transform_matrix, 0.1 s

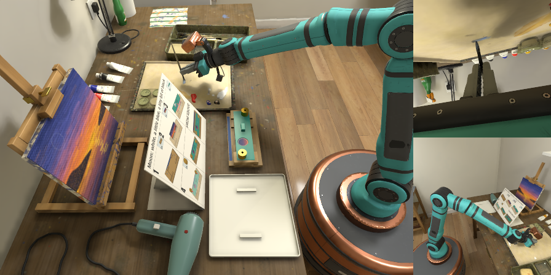R 740 -572 57, 83 -30 -47, 35 94 0, 6. Base. Camera 811 361 763, -10 -62 -78, -98 21 -4
matrix: -0.438 0.346 0.830 0.740 0.164 0.938 -0.304 -0.572 -0.884 0.003 -0.468 0.057; gripper: 0.006
base: 0.000 0.000 0.000

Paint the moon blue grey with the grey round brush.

matrix: -0.441 0.348 0.827 0.739 0.161 0.938 -0.308 -0.574 -0.883 -0.002 -0.470 0.056; gripper: 0.000
